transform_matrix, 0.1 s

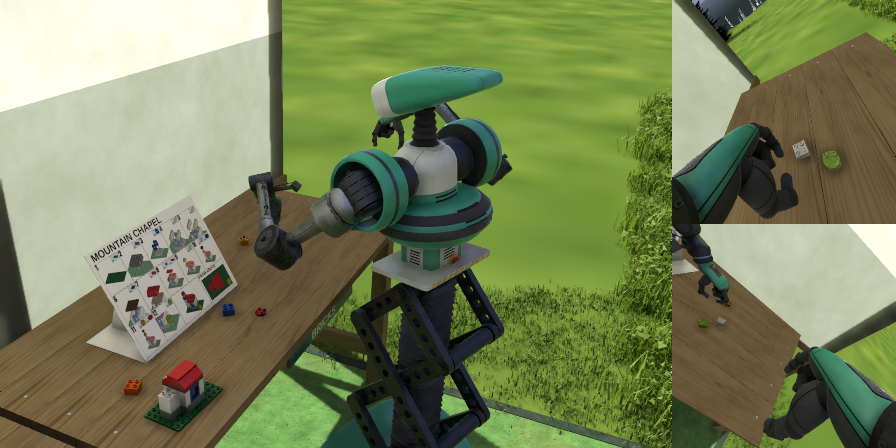R 441 -349 1093, 0 0 -100, 92 39 0, 49, tips 15 3 124, 15 91 125, 7 44 74, -10 40 66, -22 39 59. L 559 43 872, -7 -5 -100, -68 74 1, 13, tips 17 -27 106, 18 -67 107, 7 -43 74, -10 -40 66, -21 -39 59. Base. Camera -912 1282 1798, 63 -65 -43, -71 -71 3
right matrix: -0.392 0.920 0.002 0.441 0.920 0.392 0.001 -0.349 0.000 0.002 -1.000 1.093; gripper: 0.049; thumb: 0.015 0.003 0.124; index: 0.015 0.091 0.125; middle: 0.007 0.044 0.074; ring: -0.010 0.040 0.066; little: -0.022 0.039 0.059
left matrix: -0.734 -0.676 -0.071 0.559 -0.674 0.737 -0.052 0.043 0.087 0.010 -0.996 0.872; gripper: 0.013; thumb: 0.017 -0.027 0.106; index: 0.018 -0.067 0.107; middle: 0.007 -0.043 0.074; ring: -0.010 -0.040 0.066; little: -0.021 -0.039 0.059
base: 0.000 0.000 0.000

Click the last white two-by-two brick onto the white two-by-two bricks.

right matrix: -0.393 0.920 0.002 0.440 0.920 0.393 0.003 -0.349 0.002 0.003 -1.000 1.093; thumb: 0.015 0.004 0.125; little: -0.021 0.038 0.059
left matrix: -0.778 -0.623 -0.081 0.580 -0.620 0.782 -0.062 -0.002 0.102 0.002 -0.995 0.847
